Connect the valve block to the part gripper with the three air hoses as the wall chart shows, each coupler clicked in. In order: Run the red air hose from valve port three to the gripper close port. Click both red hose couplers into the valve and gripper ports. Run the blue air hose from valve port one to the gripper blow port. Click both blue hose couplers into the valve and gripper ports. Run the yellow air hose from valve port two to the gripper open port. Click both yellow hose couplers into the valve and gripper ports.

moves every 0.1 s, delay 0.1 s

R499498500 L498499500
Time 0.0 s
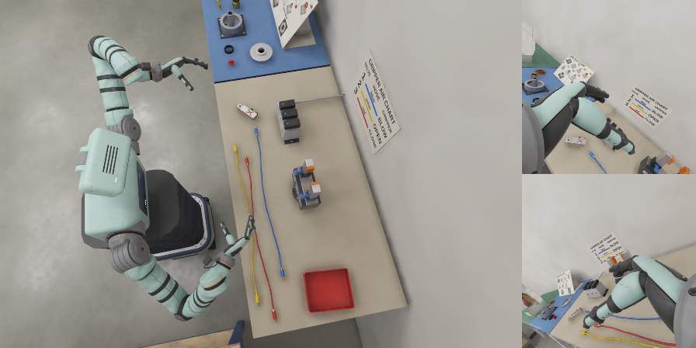C571 R478732286482516597598496519081t513490603i518589604m503590605e427786212 L446687397586534462461496408081t513510603i518411604m503411605e351702439

R498494500e495488489 L497495500e496494498
R497487500500500499500e487467474 L496486499500500499500e489482493
R496480499e483453470 L495479499e483470489
R497479498e484451476 L496478499e481464487
R499484499e487458482 L499484500e483466486
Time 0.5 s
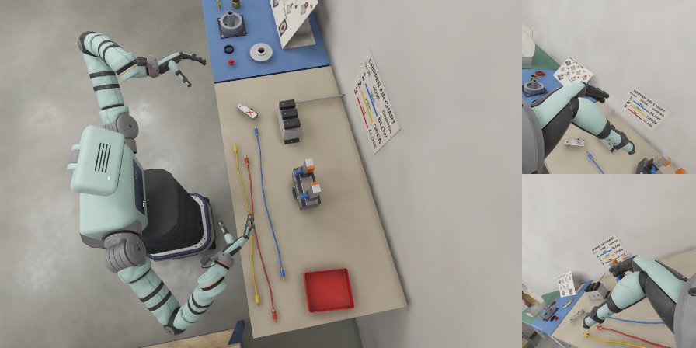C571 R477725286482516597598495519081t513490603i518589604m503590605e421768201 L445679397587533462461497408081t513510603i518411604m503411605e344691435

R502493500500500501500e492470487 L502493501500500501500e487476487
Re497485492 L503499502e494489492
R502500501
L500499501
hold
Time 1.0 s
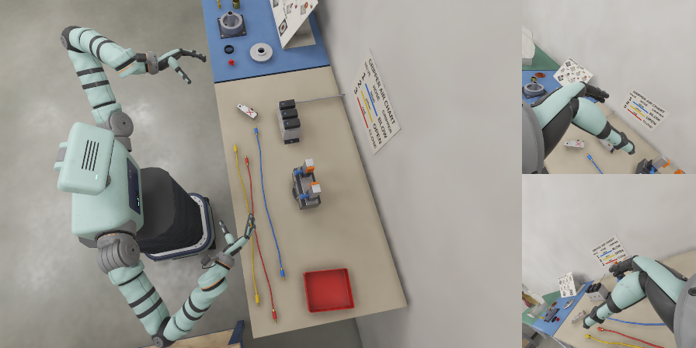C571 R479724286481516597598496519081t513490603i518589604m503590605e419760197 L447678397586534462461496408081t513510603i518411604m503411605e341685431

hold
B503504499
B512513498
B523524496
B530532495
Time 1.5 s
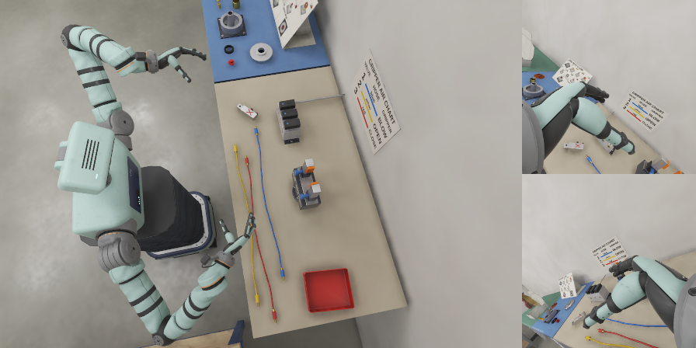C571 R480723289482515597598495519081t513490603i518589604m503590605e422759203 L449677401586534462461497408081t513510603i518411604m503411605e346685439

B532535494
B530532495
B522523496
B510511498
hold
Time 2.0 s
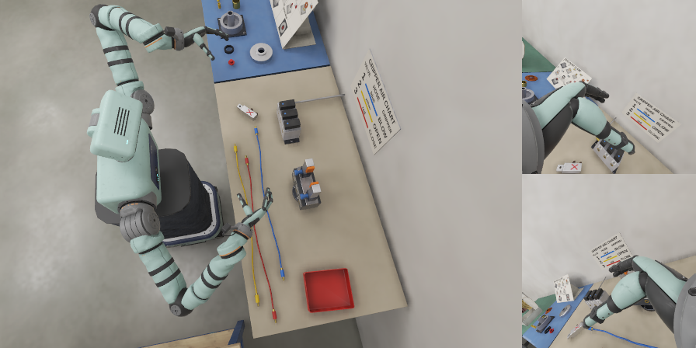C571 R493724308484517597598497517081t513490603i518589604m503590605e429760218 L464679421585534460459495409081t513510603i518411604m503411605e357685455

hold
hold
hold
hold
hold
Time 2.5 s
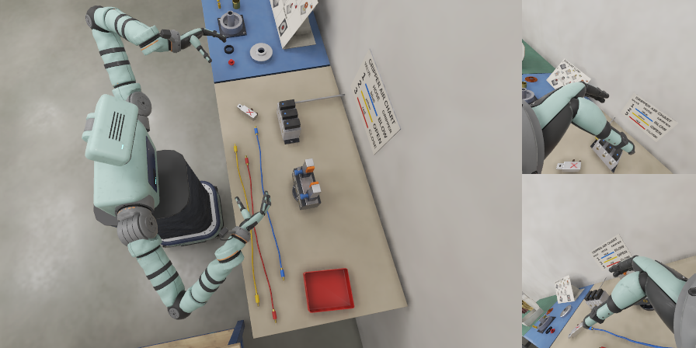C571 R492724306484516597598496517081t513490603i518589604m503590605e430760219 L463678418585534460459496409081t513510603i518411604m503411605e358685455

hold
hold
hold
hold
Lm500503500
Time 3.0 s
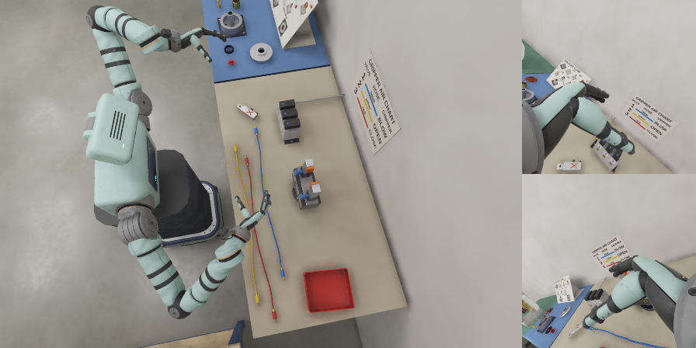C571 R491723306484516597598496517081t513490603i518589604m503590605e430759218 L462678418585534460459496409081t513510603i518411604m503411605e358685455

Li498500500m500520498
Li496500500m500543483
Li496500500m501547463
Li497500500m502530463
Lm502512476
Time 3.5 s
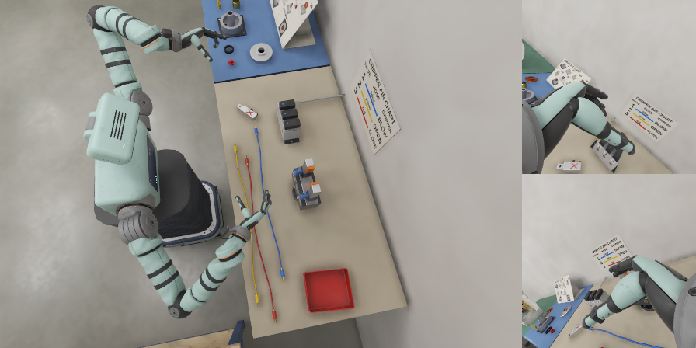C571 R491723306484516597598496517081t513490603i518589604m503590605e430759218 L462678418585534460459496409062t513510603i514411604m505461574e358685455

hold
Lm500501495
hold
L498499500499500500500
L499501499494501500500
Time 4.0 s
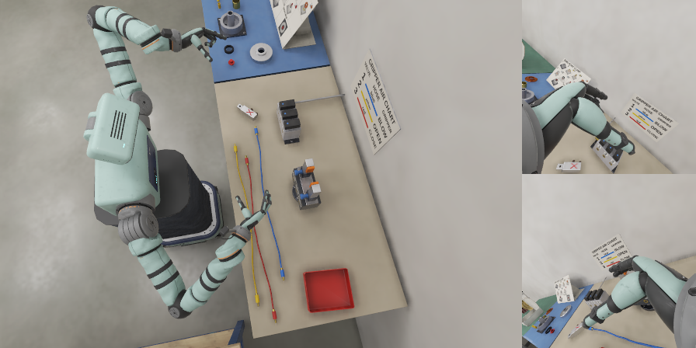C571 R492723306484516597598496517081t513490603i518589604m503590605e430759218 L462678418585534460459496409061t513511603i513411604m505463563e358685455

L500503498488503501500e501505504
L501506498481504501500e500507506
L502507495473506502500e502511509
L503508492466507503500e505514511
L504507489459508504500e508517514
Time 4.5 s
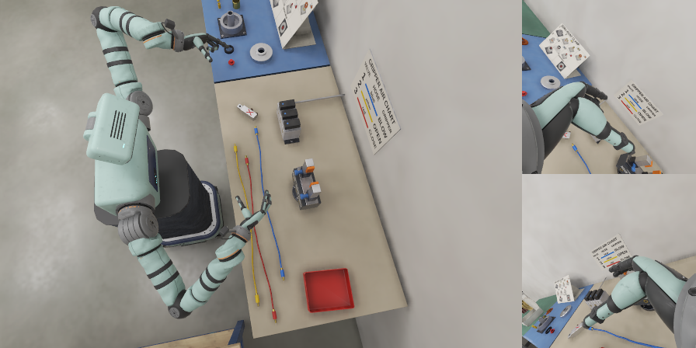C571 R491724306484516597598496517081t513490603i518589604m503590605e430760218 L464682415580515442452457424061t513511603i513411604m505463562e359690459

L504504485452509506500e510519515
L505501482445510508500e514521515
L506497481439511512500e519523515
L509493480435512516500e524523515
L512490480431512521500e530522513
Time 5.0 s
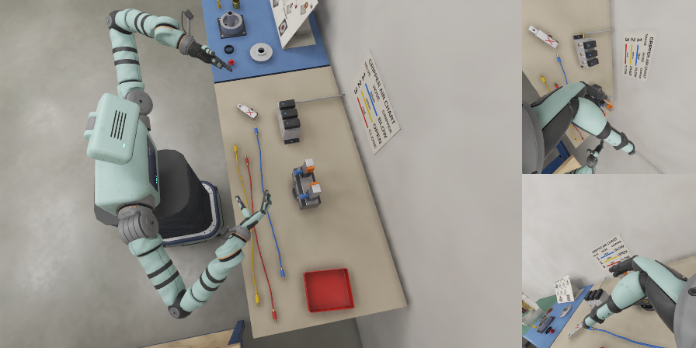C571 R491723306484516597598496517081t513490603i518589604m503590605e430759218 L467680405571460442461409515061t513511603i513411604m505463562e368702467

L516490481429512527500e535518509
L522492480429512533500e539515506
L529498479430511538500e544512502
L534507477433509543500
L538519474438506546500
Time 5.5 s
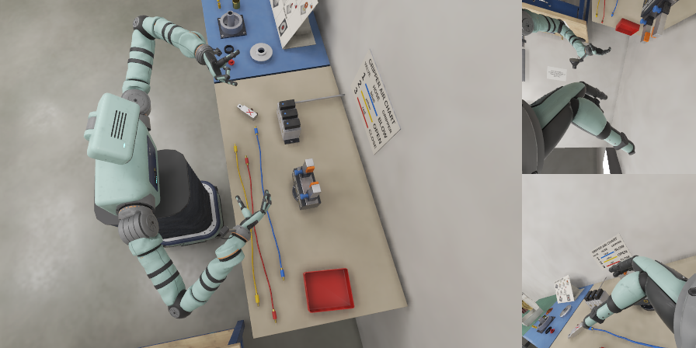C571 R492723306484516597598496517081t513490603i518589604m503590605e430760218 L483679395594470486513495599061t513511603i513411604m505463562e389708469

L539534470444501549500e549499487
L536550467452495551500e547495483
L529566467461489551500e544489478
L518576471472482549500e540485475
L505582478483477547500e537482471
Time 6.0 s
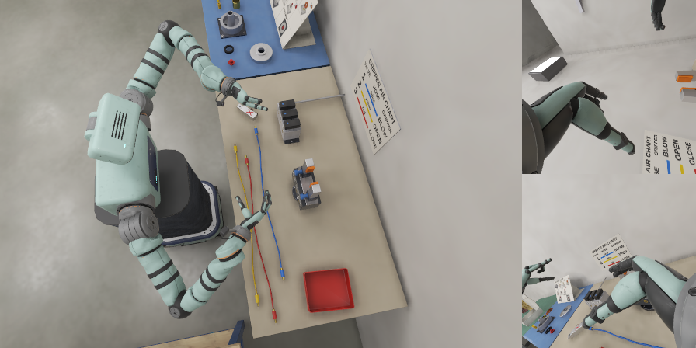C571 R492723306484516597598496517081t513490603i518589604m503590605e430759218 L501713379584554494463566565061t513511603i513411604m505463562e414704459

L492583488492474543500e532480469
L482576499500472537500e527478468
L474565510507472531500e523479467
L470552520513472525500e519480468
L470539526516474520500e515480469
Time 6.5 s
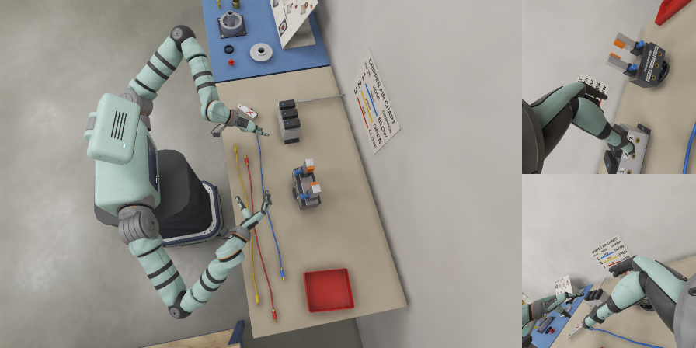C571 R492723306484516597598496517081t513490603i518589604m503590605e430759218 L490754381530592526407522528061t513511603i513411604m505463562e428694442

L471527527517477515500e512482471
L474516526517481510500e509485474
L479509524516485507500
L484504520513488505500
L488500514509491504500
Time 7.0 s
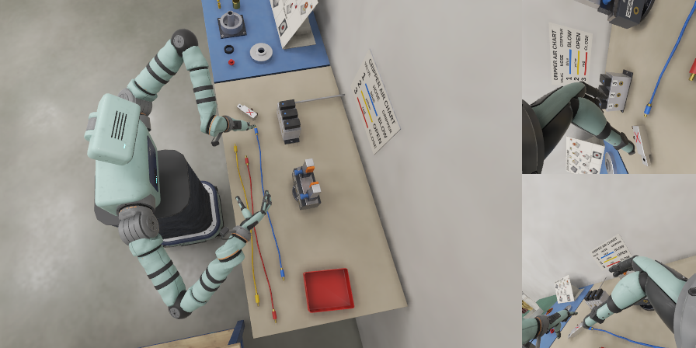C571 R492723306484516597598496517081t513490603i518589604m503590605e430760218 L477763396500583556400502497061t513511603i513411604m505463562e432686430

L492499509506495502500
hold
hold
hold
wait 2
L498497501
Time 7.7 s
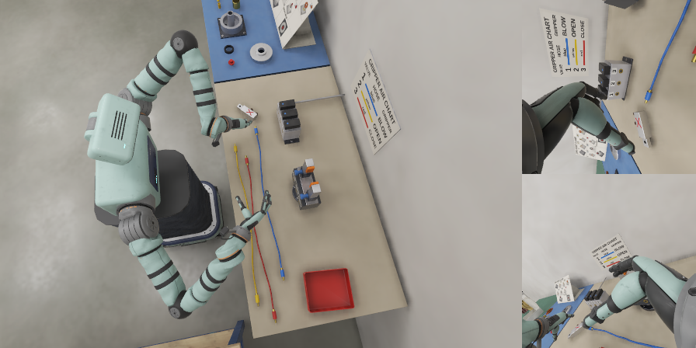C571 R492723306484516597598496517081t513490603i518589604m503590605e430760218 L475763398496580560400500493061t513511603i513411604m505463562e432685428

hold
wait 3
Ri499500500m500490501
Ri497500500m500463490
Ri496500500m501450470
Ri496500500m502462462
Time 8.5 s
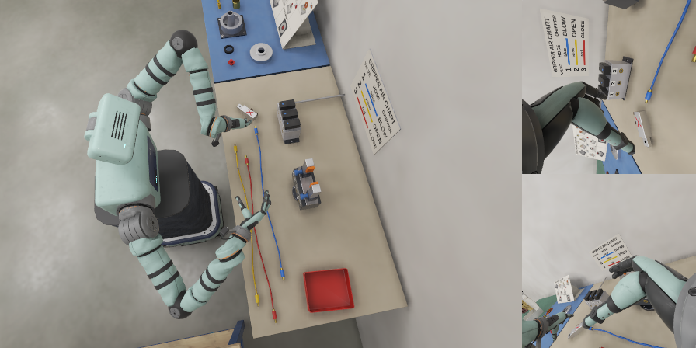C571 R492723306484516597598496517075t513490603i516589604m503565602e430760218 L475763398496580560400500493061t513511603i513411604m505463562e432684428

Rm502482470
hold
Rm500498494
Rm500500495
hold
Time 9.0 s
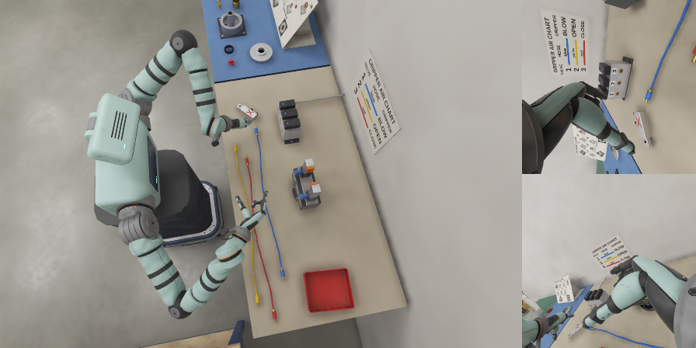C571 R492723306484516597598496517060t513489603i513588604m505536565e430760218 L475763398496580560400500493061t513511603i513411604m505463562e432684428

R498497501502500501500m500500498
R496493501505499504500e499499499
R495489501509498507500e498497498
R494486500513497509500e498499499
R495483498518497512500e497500498
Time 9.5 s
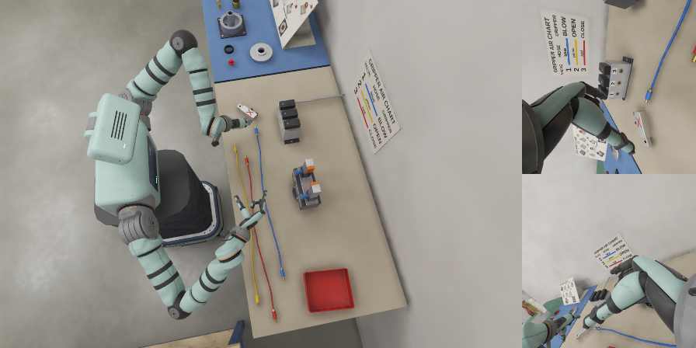C571 R490720306481504598598502519060t513489603i513588604m505537562e429759218 L475763398496580560400500493061t513511603i513411604m505463562e432684428

R496479496522497516500e496499497
R499476492525496520500e495498497
R503475487528496523500e494498497
R508476482531498527500e493498496
R514479477534499531500e493498496
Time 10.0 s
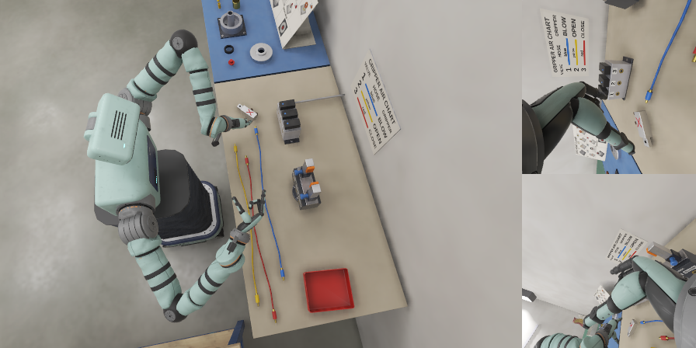C571 R491707300483453586591526532060t513489603i513588604m505537562e425757215 L475763398496580560400500493061t513511603i513411604m505463562e432684428

R521484471536499534500e493498496
R527492466537501537500e492497495
R532504462538503540500
R534516460539504542500
R535529457539507544500e491495495
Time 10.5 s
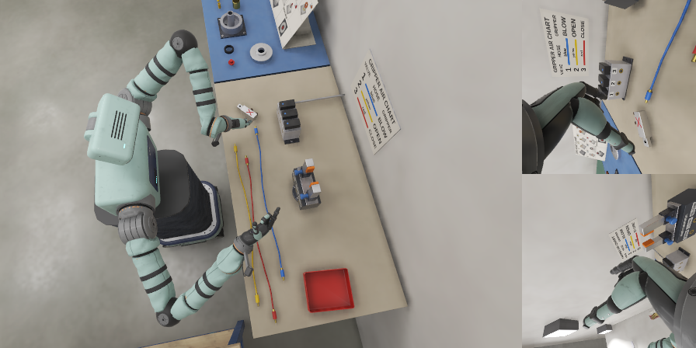C571 R508703279536413534563550559060t513489603i513588604m505537562e420755212 L475763398496580560400500493061t513511603i513411604m505463562e432684428

R534543451539512546500e491498496
R527557444538517547500e490501497
R516568441536521547500e489503497
R502574445533522547500e489505498
R488574454530521546500e490505499
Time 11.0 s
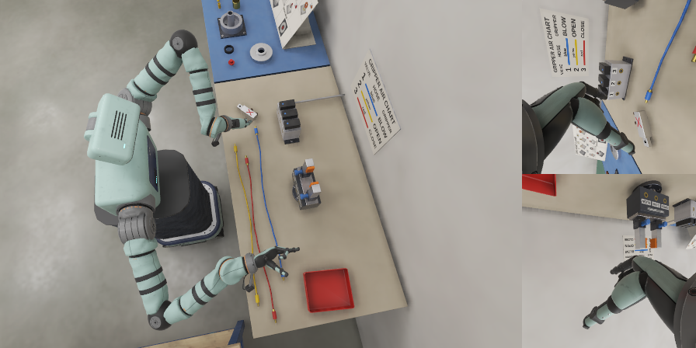C571 R524740244591484461542541581060t513489603i513588604m505537562e413756210 L475763398496580560400500493061t513511603i513411604m505463562e432685428

R477564467527517542500e492504500
R474546480525512535500e495504500
R476528490523507528500e499503501
R481513498521502521500e501502501
R485502504520498516500e502502501
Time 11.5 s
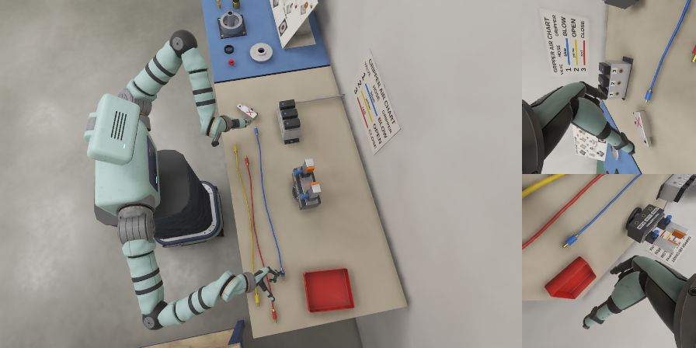C571 R511766234570556456536525590060t513489603i513588604m505537562e409759210 L475763398496580560400500493061t513511603i513411604m505463562e432684428

R486496506518496512500e504502502
R488492506516496509500e504502502
R490491506513496506500e503502501
R492492506510496504500e502502501
R494494504507497503500e502501501
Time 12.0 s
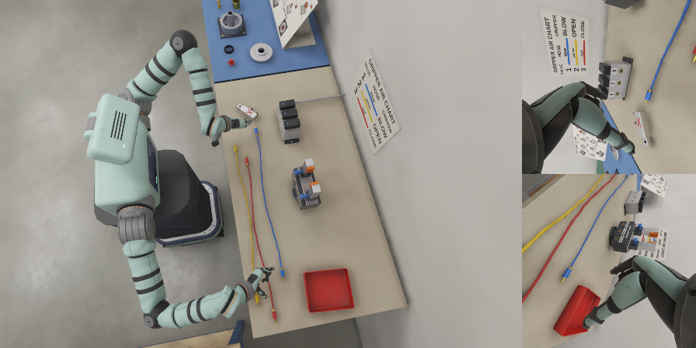C571 R505764237562575479527505596060t513489603i513588604m505537562e410760211 L475763398496580560400500493061t513511603i513411604m505463562e432685428

R496495502504498501500
hold
R499498501
hold
hold
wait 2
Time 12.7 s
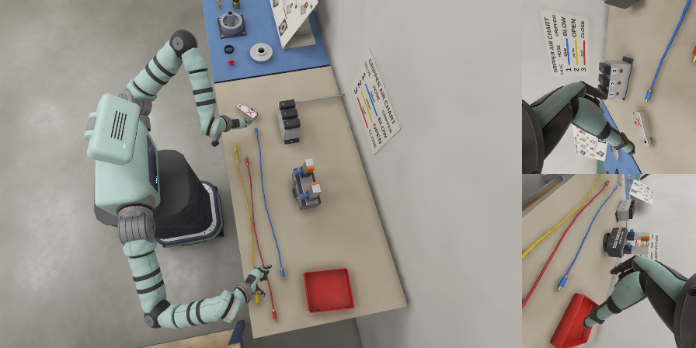C571 R504763238561577484525500597060t513489603i513588604m505537562e410760211 L475763398496580560400500493061t513511603i513411604m505463562e432684428

R498497501
hold
R498497502
hold
hold
R500503495500505500500t500501500i500499500 L500503496t500499500i500501500
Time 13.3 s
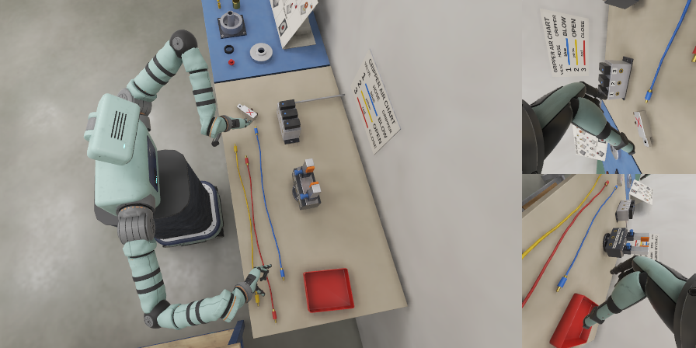C571 R504763239561577484525500597060t513489603i513588604m505537562e410760211 L475763398496580560400500493061t513511603i513411604m505463562e432684428

R501508490500511500500t500506501i500494500 L501508491500499500500t500494501i500506501
R503511487500514500500t500509499i500488493 L501512487500498500500t500491499i500511497
R503513485500516500500t500512494i500489490 L502514485t500488494i500515489
R503515483500517500500t500513488i500489487 L503516483500499500500t500487488i500513487
R504515483500518500500t500511488i501490492 L503518482500498500500t500489488i500510490
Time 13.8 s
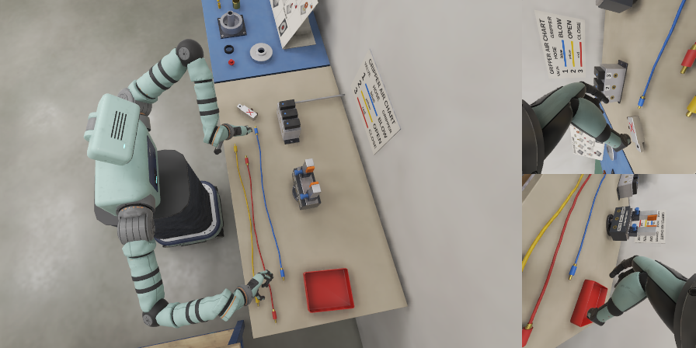C571 R506771230554578469550500587038t513504599i513572596m505537562e407764212 L476771390494580560400500490038t513496599i513429596m505463562e439688418

R504515483500518499500t500511492i501489496e499513506 L503518481499498500500t500489492i500510496
R504515483499518499500t501511496i501491499e500514507 L504519480499498500500t501489496i501510499
R504515483499518500500t501510498e502512507 L504519480500498499500t501490499i501505500
R504514483500518500500t500504499i500496499 L503518480500498499500t501496499i501505500
R504515483500518500500t500501500i500497500 L503518481499498500500t500499500
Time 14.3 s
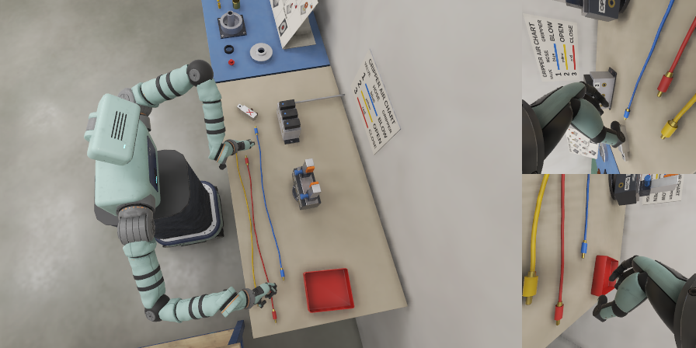C571 R508780219541578452576500565017t514518590i514560592m505537562e407770215 L479782379491579560401500486018t514482591i514440592m505463562e446696404

R504515483499518500500i500498500 L503517482
R504514483499518499500t500501500 L502516484500499499500t500499500
R504514483500518499500i500498499 L502513486500498499500t500499499i500502499
R504514484500516500500t500507498i501493497m500500498 L502510489t500494498i501507497m500500498
R504511486499514500500t500501500i500499500m500500501 L501508491t500499500i500501500m501500500e504514493
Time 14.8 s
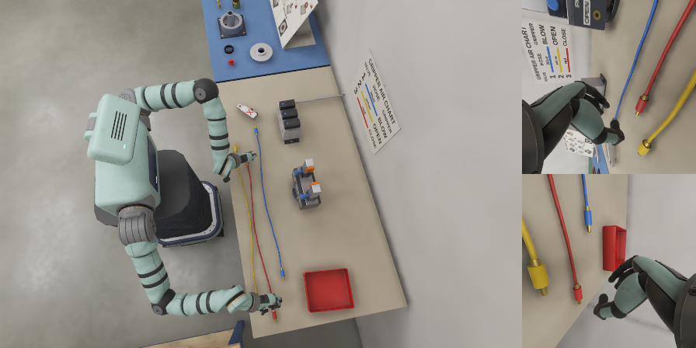C571 R511790209523578442593500536014t514520590i515556591m505537562e410776220 L481791370489579560402500482014t514480590i515444591m505463562e449704393

R503507490499511500500t501501500i500502501m500500501 L500506493499500500500t500499501i499498501
R501505494500508500500m500500501 L500505495499499500500t500500501m500500501
R500501497
R499499499499501500500 L499499500i500499500
hold
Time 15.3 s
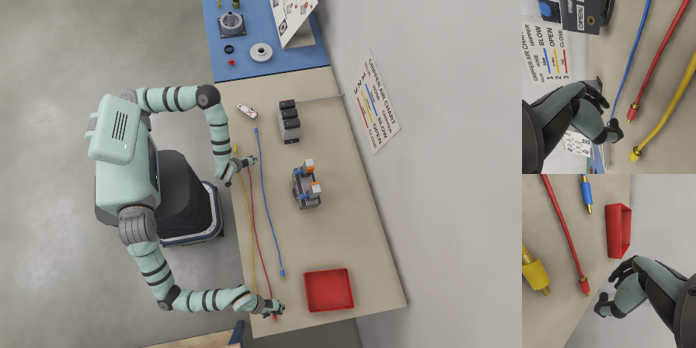C571 R512793205515578439597500524014t515521590i515557592m505537562e413778222 L481793367489580559402500482013t514479591i514442592m505463562e450707392

hold
R500506497500502500500 L498507504
R501514493500503500500 L498514507
R502517493500503500500 L499516507500501500500
R501516495500502499500 L498516506
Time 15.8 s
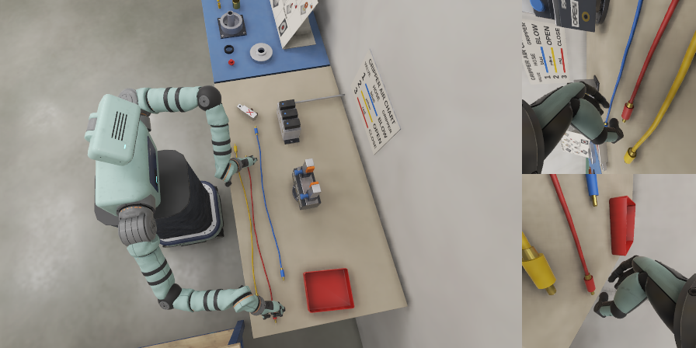C571 R512799202513578438598501521014t515521590i515557592m505537562e414780224 L481799369489580559402500482014t514479591i514442592m505463562e451711392

R500513498500501499500 L498514504
R499511500 L498511502
R499508501 L498508501
R499506501 L499506500
hold
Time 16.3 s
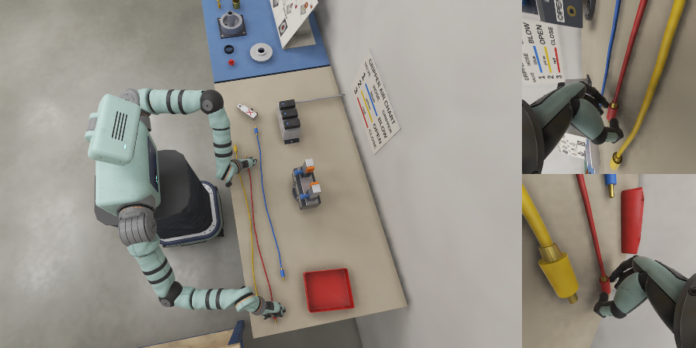C571 R513805202513578438598500520014t515521590i515557592m505537562e413782225 L481805370489580559402500482014t514479591i514442592m505463562e452716392

R498499500 L499500501
hold
hold
Rt500502500i500497500 Lt500497500i500503500
Rt500505500i500495500 Lt501495500i501505500
hold
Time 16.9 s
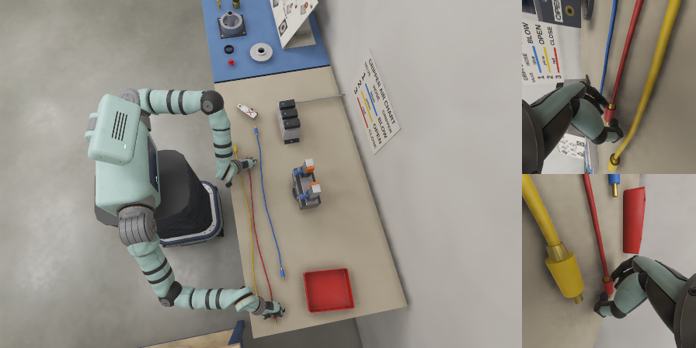C571 R513806202513578438598500520011t515522590i514555592m505537562e412782225 L481805370489580559402500483010t514477591i514444592m505463562e452716392

Ri501495500 Li501505500
Rt500502500i501495500 Li500505500
R499498501i501495500 Lt500499500i500505500
Rt500499500i500499499 Lt500501499i500501499
Rt500501499i500498498m500500498 Lt500498498i501502498m500500498
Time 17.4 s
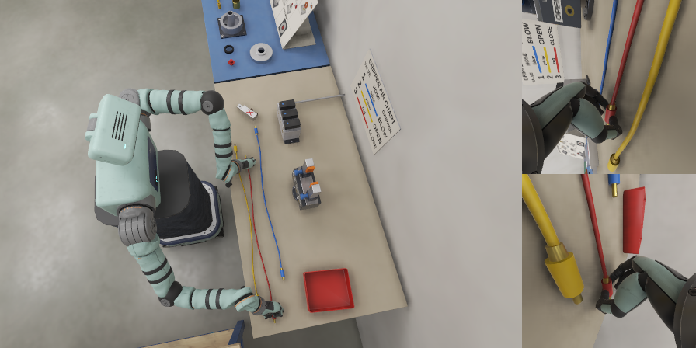C571 R513806202513578438598500520006t515525591i515550592m505536562e413782225 L481805370489580559402500483006t515475591i515449592m505463562e452716392

Rt501504498i501496497m500500497 Lt500495497i501504497m500500497
Rt501505498
R499496501t501506498i501494498m500500497 L499496500t501495498i501506498m500500497
R499485502498500500500m500500497 L499486500502500500500
R498473502495500499500 L499474499505500500500m500500497
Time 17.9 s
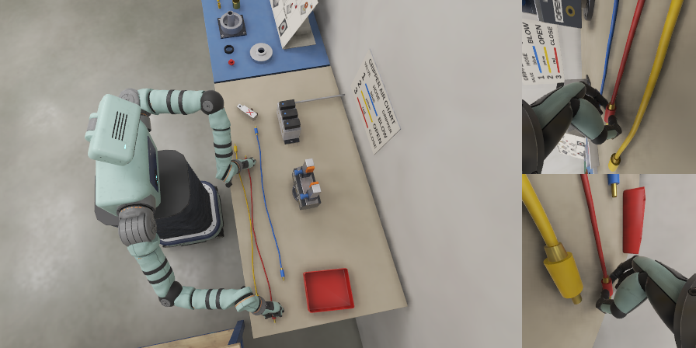C571 R513803202513577437598500520005t515526590i516550592m505537558e413781225 L481803370489579560402500483005t515474590i516450591m505463558e452714391

R495462503493498498500m500500497 L497462497507502501500t500494498
R492456503493495498500e497489491 L494456496508506501500
R486462502495489498500e487487487 L489463495506511500500m500500498
R482472502497484498500m500500498 L484474493504516500500
R480480502498482499500 L483483493502518500500e496487508
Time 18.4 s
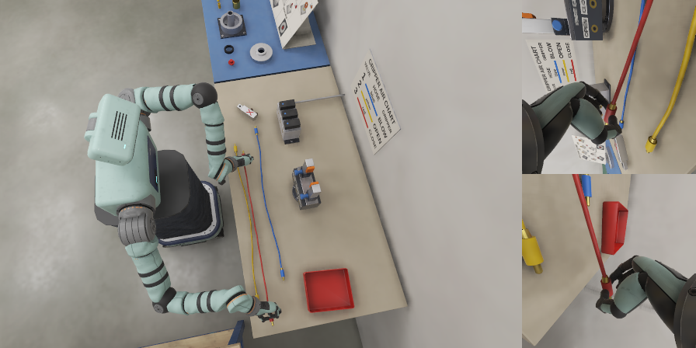C571 R508784203526569433594499535005t515526590i515550592m505537555e406775218 L477784367500572570400501500005t515474590i516450592m505463555e447699389

R480485503499481499500 L484487495501518500500m500500498e497491510
R483488511499481499500i501494497m500501499 L487490498501518500500e498494512
R487490519500482499500 L491493502501518499500e499496516
R492493532500482500500 L497495508501518499500e500500525
R496497543500482500500 L503497513501517500500e501507535
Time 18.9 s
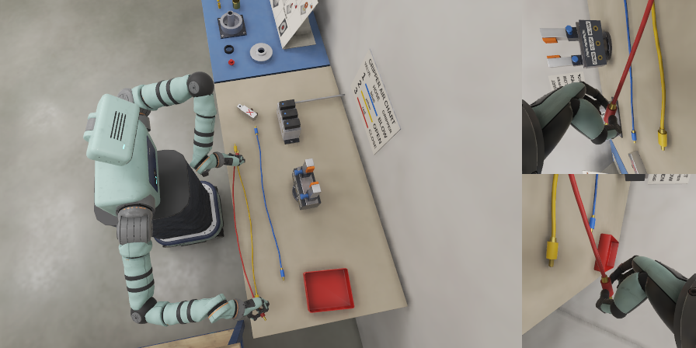C571 R501779212549568445576499565005t515526590i515550592m505538553e394768213 L473780366526570567406502535005t515474590i516450592m505463553e446696399

R500498550500484499500 L507499516500515500500e499507538
R503499552500485499500 L509500517500514500500e496506537
R504500553500485500500 L510500517501514499500
R504499553500486500500 L510499518500514499500
R503499553501486499500e519503506 L509499518500514500500
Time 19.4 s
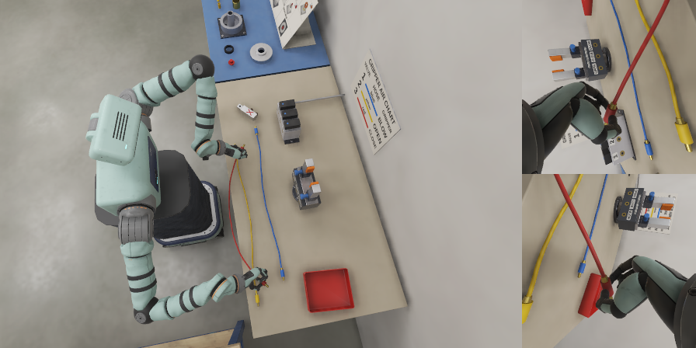C571 R504779243564566461552499585005t515526590i515550592m505538553e399769213 L480780376545570556421501562005t515473590i516450592m505463553e443699420

R503500553501485499500e521505508 L509500518501514499500
R505499553500485499500e526504508 L511500518500514499500
R508500553500486500500e531505509 L513501518500514500500
R510500552500486500500e534505512 L516500518500514500500
R512499552500486499500e535505515 L518500518500513499500
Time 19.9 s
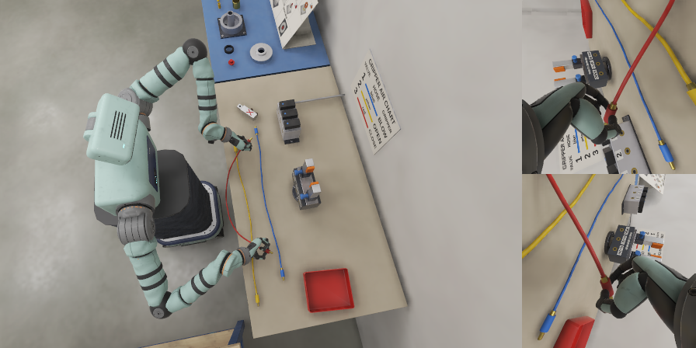C571 R508780270572566477531499595005t515526590i515550592m505538553e414772218 L487781384558569544438501579005t515473590i516450592m505463553e435700437

R513499552500486499500e536505518 L519499519500513499500
R513499551501486500500e537506522 L519499519500513500500
R513499551501486500500e536506525 L519499518500513500500
R514499552500486499500e536505528 L519500518500513499500
R514499552500486499500e535503530 L519500518500513499500
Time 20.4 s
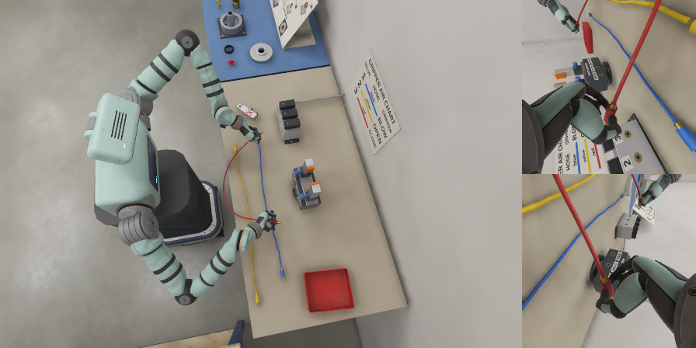C571 R516780298576565496505500600005t515526590i515549592m505538553e434774230 L499781393568567529460501592005t515473590i516450592m505463553e428701447

R514499551500487500500e533502531 L519500519500513500500
R512499546500488499500e529501531 L517499517500512500500t502495499i501506497m500499499
R510499539500489499500e523500528 L514499514500510500500
R508498530500492500500 L510498510500508500500
R505498521501495500500 L507498506500506499500
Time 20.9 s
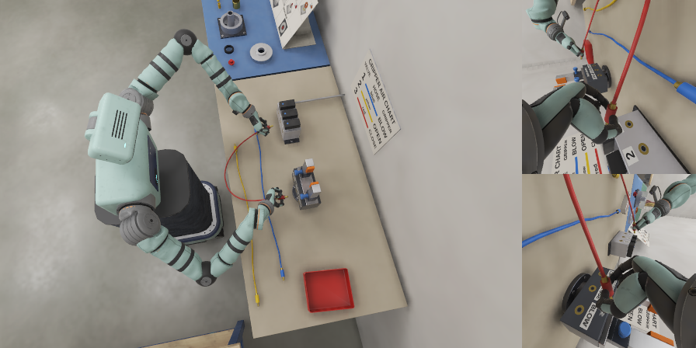C571 R523781322576565511485500599005t515526590i515549592m505538553e448774245 L508782402572567515480500598005t516474591i516450592m505462552e424708453

R501499510501497499500 L503498503
R499498503
hold
hold
hold
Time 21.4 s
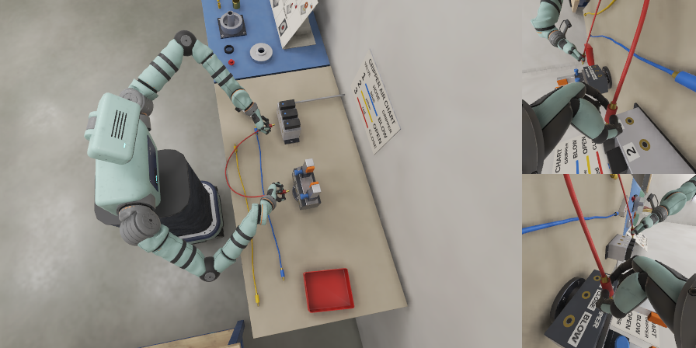C571 R524781325576564514482500598005t515526590i515549592m505538553e449775247 L509782402573567513482500598005t516474591i516450592m505462552e424710454

hold
R500499499
hold
L499498499
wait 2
R500501500499500503500 L500501499500501502500
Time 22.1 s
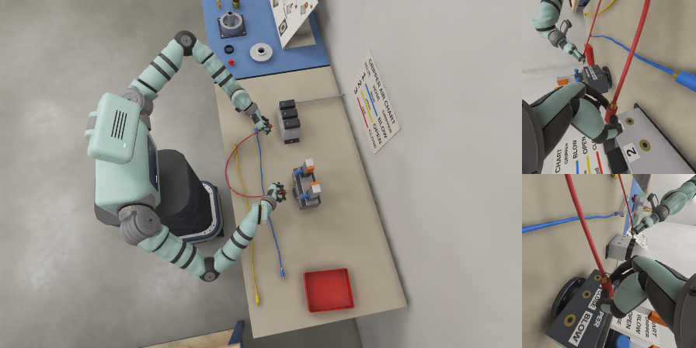C571 R524781325576564514482500598005t515526590i515549592m505538553e449775247 L509782402573567513482500598005t516474591i516450592m505462552e424710454

R501504501499499505500 L502505499499501505500
R503507503499498506500 L503507499499501506500
R504508503499499507500 L503507498499501506500
R503508503499499508500 L504508499498501507500
R503509503498498509500 L504509499498501507500
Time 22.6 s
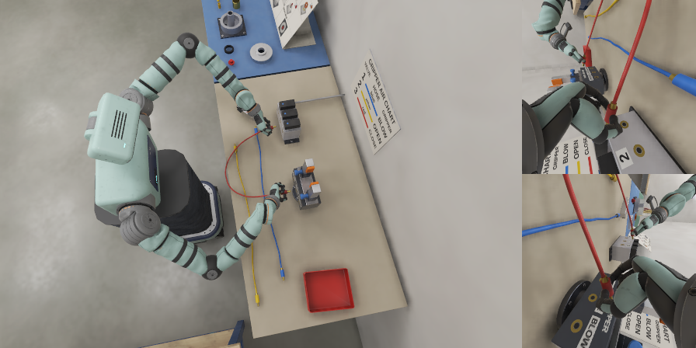C571 R526785326568572514481499598005t515526590i515549592m505538553e452772250 L511786401567574511484500599005t516474591i516450592m505462552e428712451

R503510503498498509500 L504509498499501507500
R504508503499499508500 L504508498499501507500
R503507503499499507500 L504507499499501506500
R503507502499499506500 L504506499499501505500
R504505502499499505500 L504505499499501504500t499495498
